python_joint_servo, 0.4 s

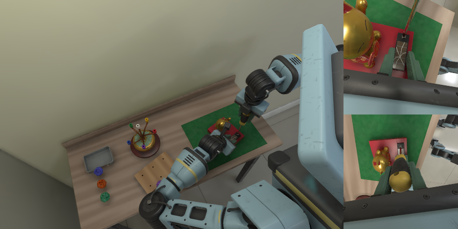R joints 123 9 -87 99 -84 91 -24, 426 37 984, 0 3 -100, -91 -40 -1, 33. L joints 72 52 -71 124 -115 45 -11, 415 81 826, 20 -69 -70, -97 -26 -2, 25. Torso joints 407. Base. Camera 86 445 1769, 51 -15 -84, -38 -92 -7
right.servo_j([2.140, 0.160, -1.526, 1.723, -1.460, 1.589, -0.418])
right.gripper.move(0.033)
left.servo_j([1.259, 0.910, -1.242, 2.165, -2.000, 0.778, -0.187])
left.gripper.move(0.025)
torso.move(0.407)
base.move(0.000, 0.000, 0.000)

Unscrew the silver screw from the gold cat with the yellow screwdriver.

right.servo_j([2.180, 0.154, -1.569, 1.728, -1.445, 1.557, 0.482])
right.gripper.move(0.015)
left.gripper.move(0.020)
